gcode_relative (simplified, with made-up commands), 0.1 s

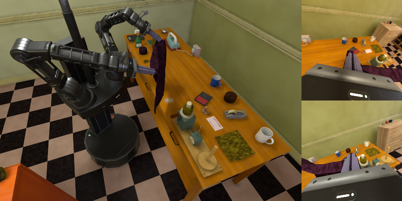R 463 118 1263, 64 69 -34, 73 -69 -2, 4. L 272 433 1263, 71 40 -58, 51 -86 2, 5. Camera 908 -446 1823, -42 52 -74, 78 63 0

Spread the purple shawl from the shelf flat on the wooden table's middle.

T1 G91 G1 X-13.2 Y23.8 Z2.2 A1.0 B-0.8 C2.0 S0.0
T2 G91 G1 X-15.9 Y21.5 Z2.3 A1.1 B-0.5 C3.5 S0.0
